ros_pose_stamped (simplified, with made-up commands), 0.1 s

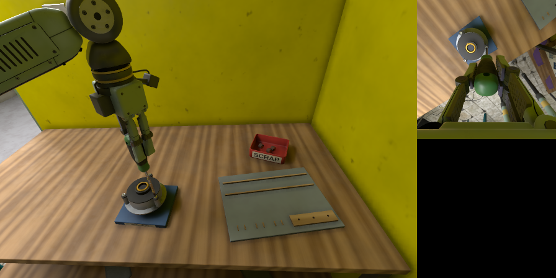R 628 109 250, 0 0 -100, -33 -94 0, 31. Base. Camera 359 -165 511, 75 30 -58, 33 -94 -6
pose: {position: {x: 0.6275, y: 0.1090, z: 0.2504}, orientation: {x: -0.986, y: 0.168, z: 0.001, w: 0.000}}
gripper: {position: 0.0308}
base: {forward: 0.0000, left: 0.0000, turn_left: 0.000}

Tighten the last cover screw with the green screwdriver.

pose: {position: {x: 0.6268, y: 0.1078, z: 0.2514}, orientation: {x: -0.996, y: -0.084, z: 0.001, w: 0.000}}
gripper: {position: 0.0216}
base: {forward: 0.0000, left: -0.0001, turn_left: 0.000}
